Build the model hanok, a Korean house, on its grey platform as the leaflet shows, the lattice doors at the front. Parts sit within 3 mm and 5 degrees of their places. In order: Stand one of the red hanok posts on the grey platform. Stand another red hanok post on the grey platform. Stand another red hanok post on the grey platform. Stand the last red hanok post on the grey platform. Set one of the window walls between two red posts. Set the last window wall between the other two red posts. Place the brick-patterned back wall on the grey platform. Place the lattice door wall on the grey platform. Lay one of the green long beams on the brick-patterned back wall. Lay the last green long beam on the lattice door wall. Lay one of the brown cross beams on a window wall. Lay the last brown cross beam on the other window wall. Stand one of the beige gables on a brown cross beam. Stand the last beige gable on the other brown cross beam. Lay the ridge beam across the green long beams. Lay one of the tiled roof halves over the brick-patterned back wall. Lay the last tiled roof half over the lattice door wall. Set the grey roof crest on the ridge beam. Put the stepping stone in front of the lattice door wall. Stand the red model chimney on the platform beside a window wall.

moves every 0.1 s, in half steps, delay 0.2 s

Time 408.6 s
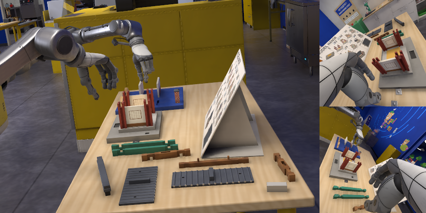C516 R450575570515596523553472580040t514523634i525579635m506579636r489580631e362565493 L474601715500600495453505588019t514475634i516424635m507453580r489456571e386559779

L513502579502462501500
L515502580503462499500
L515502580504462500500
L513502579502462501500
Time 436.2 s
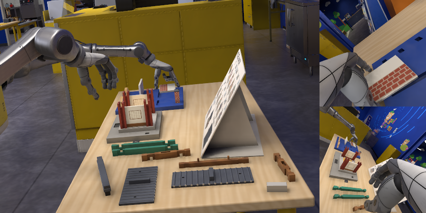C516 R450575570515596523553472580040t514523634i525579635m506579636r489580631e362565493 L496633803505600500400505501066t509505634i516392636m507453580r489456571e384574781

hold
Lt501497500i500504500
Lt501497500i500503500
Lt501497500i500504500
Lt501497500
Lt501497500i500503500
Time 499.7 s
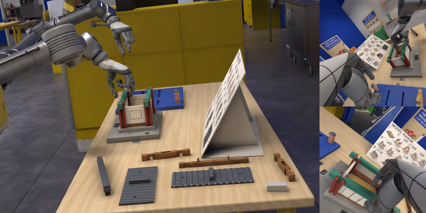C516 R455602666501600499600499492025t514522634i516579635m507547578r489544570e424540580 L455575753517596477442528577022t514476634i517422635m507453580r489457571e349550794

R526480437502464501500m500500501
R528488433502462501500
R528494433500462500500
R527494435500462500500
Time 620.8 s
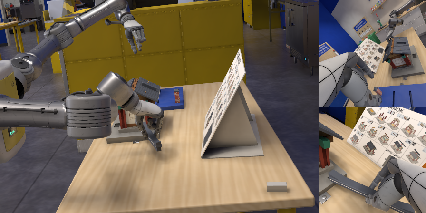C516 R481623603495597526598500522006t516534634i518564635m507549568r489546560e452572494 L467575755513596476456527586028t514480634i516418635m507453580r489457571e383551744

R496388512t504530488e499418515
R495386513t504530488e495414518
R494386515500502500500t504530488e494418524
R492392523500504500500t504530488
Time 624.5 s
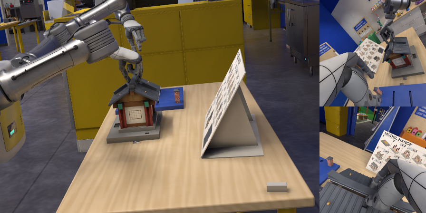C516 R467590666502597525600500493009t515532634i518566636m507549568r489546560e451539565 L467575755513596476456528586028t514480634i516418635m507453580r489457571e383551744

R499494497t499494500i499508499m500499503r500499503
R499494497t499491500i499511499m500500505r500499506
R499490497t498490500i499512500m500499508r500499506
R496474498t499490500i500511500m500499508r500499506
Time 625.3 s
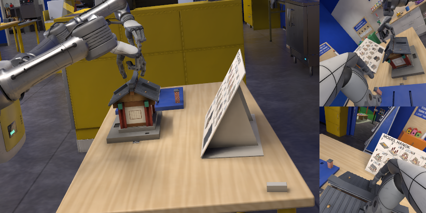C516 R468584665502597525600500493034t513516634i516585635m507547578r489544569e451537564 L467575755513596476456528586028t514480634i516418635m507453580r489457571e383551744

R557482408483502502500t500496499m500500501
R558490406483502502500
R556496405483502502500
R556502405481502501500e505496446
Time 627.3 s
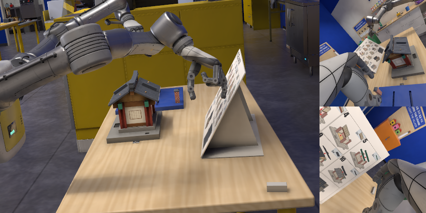C516 R529587565494593465599501484048t511507633i516594635m506547580r489543571e453537515 L467575754513596476456527586028t514480634i516418635m507453580r489457571e383551744

R550556418485502499500
R549556420485500499500
R549556420485500499500
R550556418485502499500
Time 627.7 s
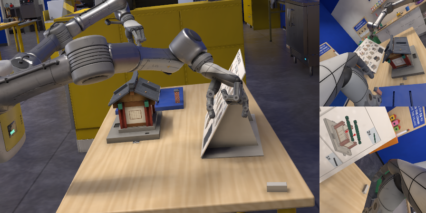C516 R541598547492589454599500483048t511507633i516594635m506547580r489543571e454543512 L467575755513596476456527586028t514480634i516418635m507453580r489457571e383551744

R550558418485502499500e513546514
R549558420485500499500
R548556421486500497500
R546558425488500498500
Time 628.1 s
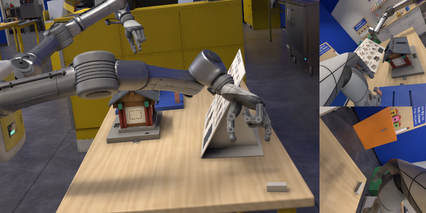C516 R552610529490583445598499482048t511507633i516594635m506547580r489543571e456552512 L467575754513596476456527586028t514480634i516418635m507453580r489457571e383551744

R540562433488500498500
R524554458
R509542482
R502522496
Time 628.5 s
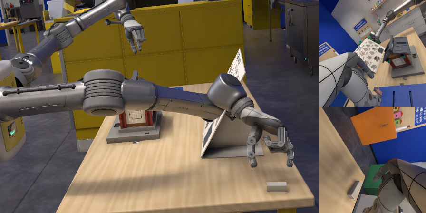C516 R561623513489577437598498481048t511507633i516594635m506547580r489543571e459565516 L467575755513596476456527586028t514480634i516418635m507453580r489457571e383551744

R498506499498500499500
hold
hold
hold
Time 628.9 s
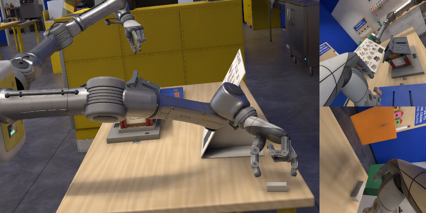C516 R562627512490577437598497481048t511507633i516594635m506547580r489543571e459570517 L467575755513596476456527586028t514480634i516418635m507453580r489457571e383551744

hold
R498508499501498498500
R500518500
R498528499500498500500
R497530501500498500500
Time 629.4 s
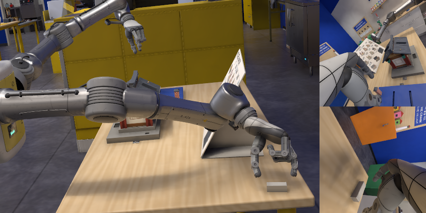C516 R562627513491577437598497482048t511507633i516594635m506547580r489543571e459570517 L467575755513596476456528586028t514480634i516418635m507453580r489457571e383551744

R497528501500498500500e500520513
R498522499e502516517
hold
R496502498
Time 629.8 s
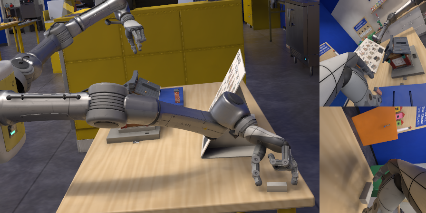C516 R562634513491577436599497483048t511507633i516594635m506547580r489543571e460574518 L467575755513596476456527586028t514480634i516418635m507453580r489457571e383551744

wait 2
Rt500502500i500498500
Rt501505501i500494500
Rt501505501
Rt501505500i500495500
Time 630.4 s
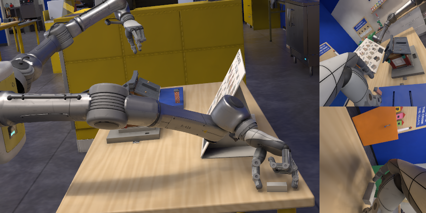C516 R562636513491577436599497483047t512507633i516594635m506547580r489543571e460574519 L467575755513596476456527586028t514480634i516418635m507453580r489457571e383551743

Ri500495500
Ri500495500
Rt501503500i500495500
Ri500495500
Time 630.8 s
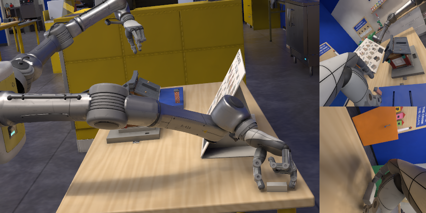C516 R562636513491577436599497483038t512513634i516587635m506547580r489543571e460574519 L467575755513596476456527586028t514480634i516418635m507453580r489457571e383551743

Ri500495500
Rt501503500i500495500
Ri500495500
Rt500501500i500498500
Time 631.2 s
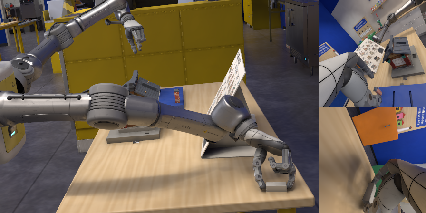C516 R562636513491577436599497483032t513516634i517581635m506547580r489543571e460574519 L467575755513596476456527586028t514480634i516418635m507453580r489457571e383551743

Rt500507500i500492499m500500498r500500498
Rt500513499i501487498m500500496r500500497
R496498498t500514498i501487497r500500497
Rt501516498i502484497m500500497r500500497
Rt501516498m500500497r500500497
Rt501516498m500500497r500500497
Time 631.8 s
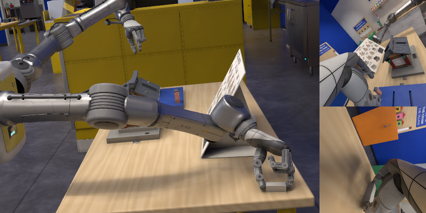C516 R562636513491577436599497483029t513517634i516578635m507547577r489543568e460574519 L467575755513596476456527586028t514480634i516418635m507453580r489457571e383551743

Rt501516498m500500497r500501497
Rt501516498m500500497r500501497
Rt501516498m500500497r500501497
R496498498t501516498m500500497
R496490498t501516497m500500497r500501498
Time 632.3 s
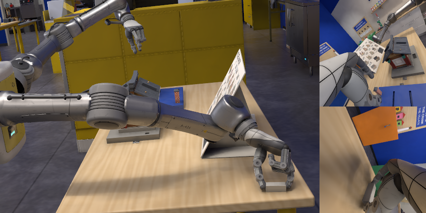C516 R562635513492577436599497483029t513517634i517578636m507547572r489544563e460574519 L467575755513596476456527586028t514480634i516418635m507453580r489457571e383551743

R496482498t501516497m500501498
R496476498t501516497m500501498r500502499
R496472498t501516498
R496472498t501516498
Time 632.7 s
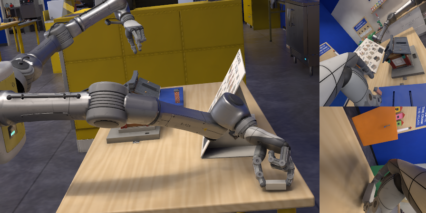C516 R562633513492577436599497483029t513517634i517578636m507548569r489545561e460573518 L467575755513596476456527586028t514480634i516418635m507453580r489457571e383551743

R496478498t501516498
R498488499t501516498
Rt501516498
Rt501516498
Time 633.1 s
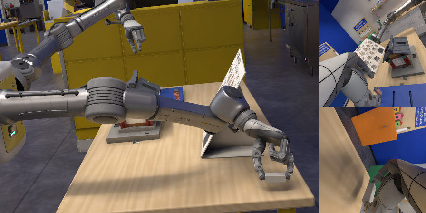C516 R562629513492577436599497483029t513517634i517578636m507548568r489547560e459570517 L467575755513596476456528586028t514480634i516418635m507453580r489457571e383551743

Rt501516498
Rt501516498 B499500500
Rt501516497 B491496500
Rt501516497 B478489500
Rt501516497 B466482500
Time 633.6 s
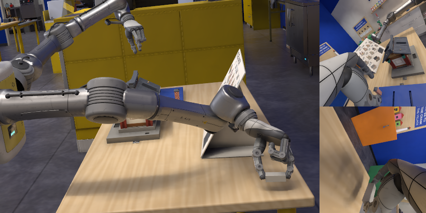C516 R562629513491577436599497483030t513517634i517578636m507548568r489547560e459570518 L467575755513596476456527586028t514480634i516418635m507453580r489457571e383551743

Rt501516498 B462480500
Rt501516498 B466482500
Rt501516498 B478489500
R504508505t501516498
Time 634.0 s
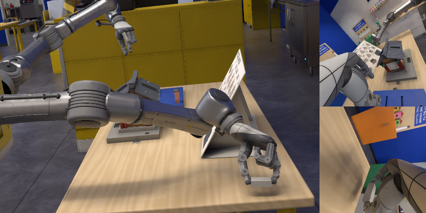C516 R550628506492577436599497483029t513518634i517578636m507548568r489547560e447570510 L454575747513596476456527586028t514480634i516418635m507453580r489457571e370551737

Rt501516498
Rt501516498
Rt501516498
Rt501516497
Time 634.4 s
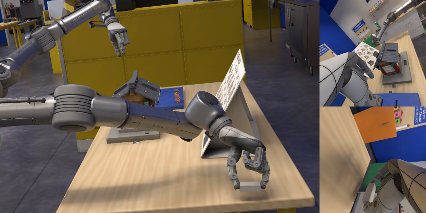C516 R545629503491577436599497483029t513517634i517578636m507548568r489547560e442571508 L450576745513596475456528585028t514480634i516418635m507453580r489457571e366552734

Rt501516497
Rt501516497
Rt501516498
Rt500516498
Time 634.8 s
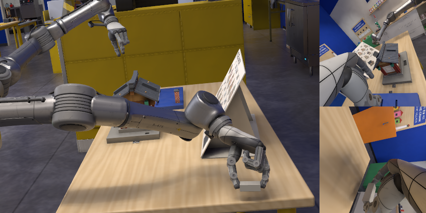C516 R544628503492577436599497483029t513518634i517578636m507548568r489547560e442570507 L449575745513596476456527586028t514480634i516418635m507453580r489457571e365551734

Rt500516498
R492492503t501516498
R487484511502496501500t501516498
R475474530504490502500t501516498
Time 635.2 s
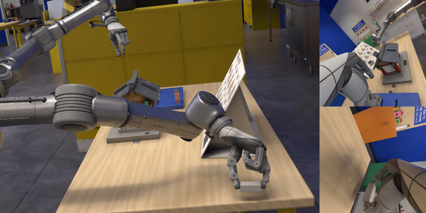C516 R545628503491577436599497483029t513517634i517578636m507548568r489547560e442570508 L450575745513596476456527586028t514480634i516418635m507453580r489457571e365551734

R454468553506484501500t501516498
R439466574508478502500t501516497
R432466582507476504500t501516497e484452467
R432464586507474504500t501516497e485454476
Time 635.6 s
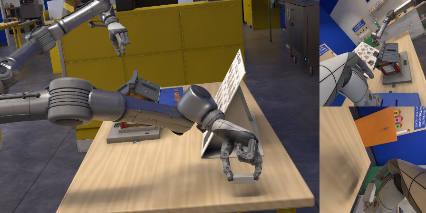C516 R540624510496578438599497490029t513517634i517578636m507548568r489547560e440564501 L450575745513596476456528586028t514480634i516418635m507453580r489457571e365551734

R432466586509474505500t500516498e487460482
R433466585509476505500t500516498e489468487
R431466584509476505500t500516498e490470493
R433466585509474505500t501516498e492472498
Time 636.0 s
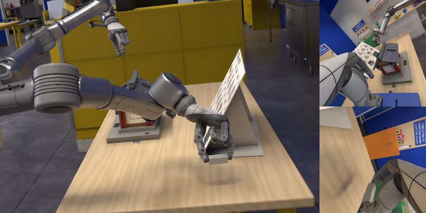C516 R526617529507581442600499510029t513518634i517578636m507548568r489547560e436553493 L450575745513596475456528586028t514480634i516418635m507453580r489457571e366551734

R433466585509474505500t501516498e495476502
R433466585509474505500t500516498e496476507
R433466585509474505500t500516497e498476512
R432466586509476505500t501516497e499478515
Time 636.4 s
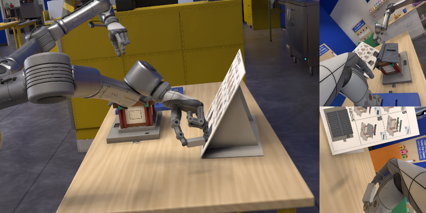C516 R513610547516584449596499528029t513517634i517578636m507548568r489547560e434547492 L450575745513596476456528586028t514480634i516418635m507453580r489457571e366552734

R432464586509474505500t500516497e500478518
R433466585509474505500t500516498
R433466585509474505500t500516498
R433466585507474504500t500516498
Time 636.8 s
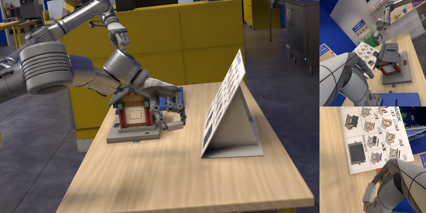C516 R499603566523587457589499546029t513518634i517578636m507548568r489547560e433542494 L450575745513596476456528586028t514480634i516418635m507453580r489457571e366552734

R433466585507474504500t500516498e503480533
R433466585506474501500t500516498e503478538
R433466585504474497500t500516497e505480543
R434468583502474496500t500516497e505482546
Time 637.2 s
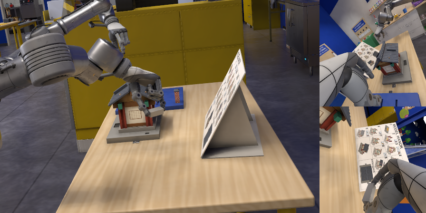C516 R486597585528590467578498562029t513517634i517578636m507548568r489547560e433537499 L450575745513596476456527586028t514480634i516418635m507453580r489457571e366552734

R434468583502472496500t500516497e504482549
R434466583502472496500t500516498e502482553
R433466585502472496500t500516498e502482557
R433468585502474496500t500516498e501482559
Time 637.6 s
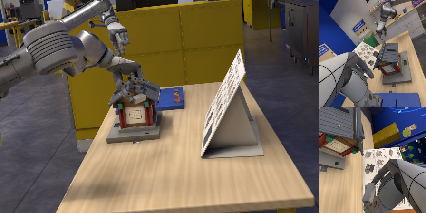C516 R472590604537589474565495576029t513518634i517578636m507548568r489547560e434533508 L450575745513596476456527586028t514480634i516418635m507453580r489457571e366552734

R433468585503474495500t500516498e499484563
R432482582501474494500t500516497e501492564
R433506580499474493500t500516497e504506570
R436530579497474492500t500516497e506518575
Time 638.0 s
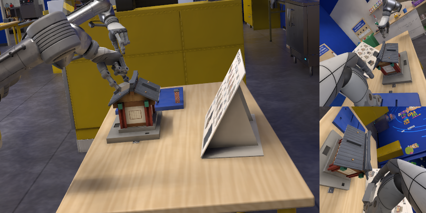C516 R459583623544588483548493587029t513517634i517578636m507548568r489547560e433528521 L450575745513596476456527586028t514480634i516418635m507453580r489457571e366551734

R438542580497474492500t500516498e506528580
R438544580500474491500t500516498e503532581
R437546578500476491500t500516498
R439554574497478492500t500516498
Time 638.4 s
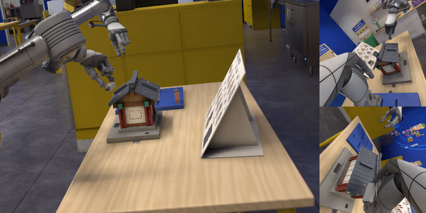C516 R445588641551585490530493595029t513518634i517578636m507548568r489547560e434530537 L450575745513596476456527586028t514480634i516418635m507453580r489457571e366552734

R445566566497480492500t500516498
R454578557499482493500t500516497
R461588549499484493500t500516497e498564564
R468592540498486495500t500516497e498568555
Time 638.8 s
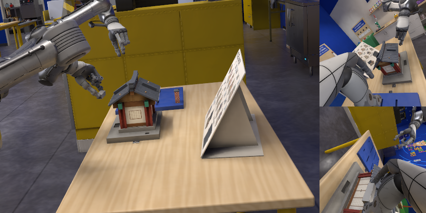C516 R433600658558582497514494599029t513517634i517578636m507548568r489547560e433538554 L450575745513596476456527586028t514480634i516418635m507453580r489457571e366552734

R478592529500490496500t500516498e501572541
R501576516502494496500t500516498e501560523
R532548503501496498500t500516498e508540497
R556524497t500516498
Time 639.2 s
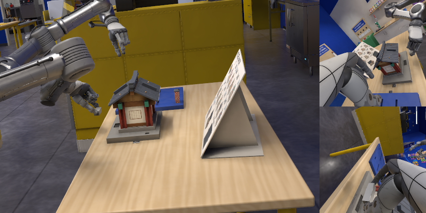C516 R427619668561579501504495600029t513518634i517578636m507548568r489547560e433551566 L450575745513596476456527586028t514480634i516418635m507453580r489457571e365551734

R565512493t500516497
R556512493t500516497
R543514495t500516497
R526514498t500516498
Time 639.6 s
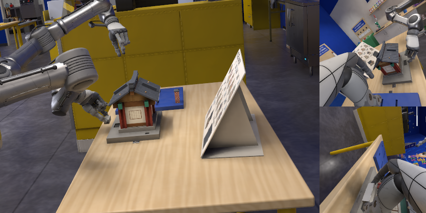C516 R437627668562579502502495600029t513517634i517578636m507548568r489547560e435557563 L450575745513596476456527586028t514480634i516418635m507453580r489457571e366552734

R510506498t500516498
Rt500516498
Rt500516498
Rt500516498
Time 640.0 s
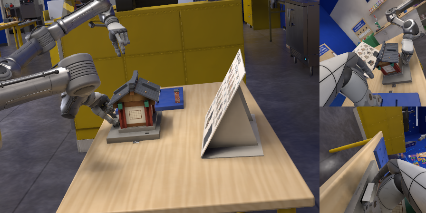C516 R443629668562579503502495600029t513517634i517578636m507548568r489547560e436560561 L450575745513596476456527586028t514480634i516418635m507453580r489457571e365552734

Rt500516497
R499500497499502497500t500516497
R501502498t500516497
R501504498499502497500t500516498
R499506497t500516498
R499506497t500516498
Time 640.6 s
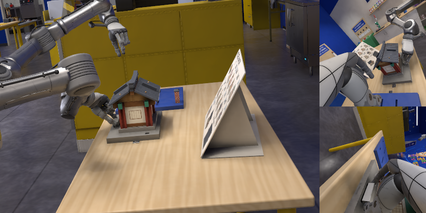C516 R443630668562578502503495600029t513518634i517578636m507548568r489547560e436561562 L450575745513596476456527586028t514480634i516418635m507453580r489457571e366552734

R499506497t500516498
Rt500516498
Rt500516498
Rt500516498
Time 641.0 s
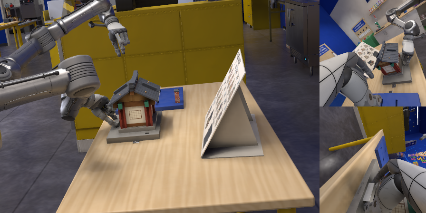C516 R444631668563578501504496600029t513517634i517578636m507548568r489547560e436562562 L450575745513596476456527586028t514480634i516418635m507453580r489457571e366552734

Rt500516498
Rt500509499i500491498
R498500499t500501500i500499500
R499498497t500499500i500501500e497494505
R499498497e497494505
Rt500499500i501501500e499500502
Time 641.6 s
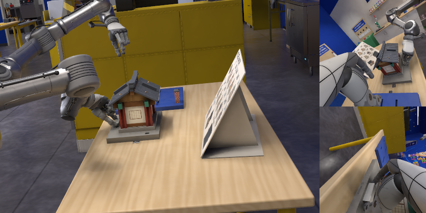C516 R443631668563578501503496600030t513517634i516579636m507548568r489547560e436562562 L450575745513596476456527586028t514480634i516418635m507453580r489457571e366552734

R498498499500500500500t500499500i500501500
Rt499495500i500504500
Rt499492500i500511500m500499506r500498505
Rt499492500i500512500
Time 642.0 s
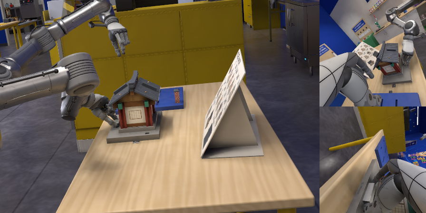C516 R444631668563578501504496600033t513516634i517581636m507548568r489547560e436560563 L450575745513596476456527586028t514480634i516418635m507453580r489457571e366552734

Rt500496500i500507500m500501508r500499506
R499496497m500500507r500499506 L500496496
R499494497t500501500i500501500r500499505 L505488494502502496500
R495488497t500502500m500499503r500499504 L518486487505504494500
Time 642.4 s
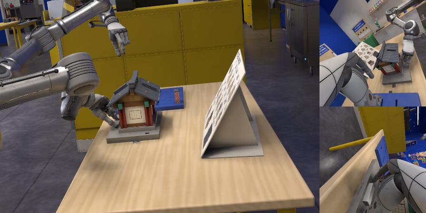C516 R444631668563578501504496600046t512508634i517592636m507547574r489545565e436560563 L450575745513596476456528586028t514480634i516418635m507453580r489457571e366552734

R483476498m500500502 L541506474511510488500
R470460498 L562532463515514481500
R463434497 L577548457517518475500
R465412498 L579550458517518475500
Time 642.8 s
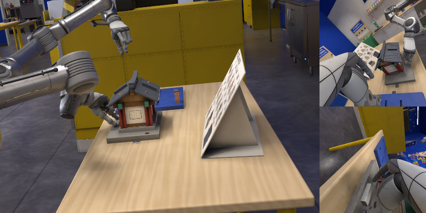C516 R442629668563578501504496600045t512509634i517593636m507547580r489544571e435558563 L455575743516596479461526588028t514480634i516418635m507453580r489457571e369552733

R480398494500502500500e485424494 L580550456518518474500e549526489
R497394485501502503500e487422477 L580550456518518474500
R511402461505504507500e501438446 L580550456518516474500
R525418434511508510500e514460417 L580552456518516474500
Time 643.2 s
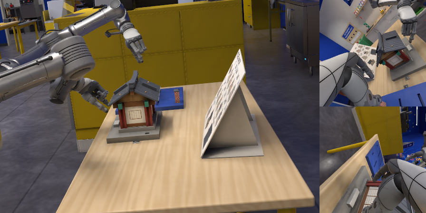C516 R436612667563578501504496600045t512509634i517593636m507547580r489544571e433546562 L472586734531594487477520595028t514480634i516418635m507453580r489457571e377558731

R536438415513510514500e521480396 L580552456518518474500
R538452405514510516500e520494384 L579552458518518474500
R541462400513512518500e516500380 L572554461517516475500
R542466398513512518500e509504380 L560556468516512479500
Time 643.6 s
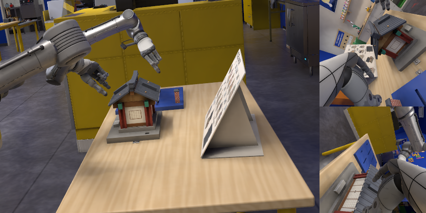C516 R441594656558582504509489599045t512509634i517593636m507547580r489544571e435536545 L490597726546588494493510599028t514480634i516418635m507453580r489457571e387564728

R540468397513512518500e501506378 L535548480509508487500
R540470397512514520500e491504380 L514536491505502494500
R540470397514514521500e481502382 L499516497502500496500
R540468397515512519500 L496504500
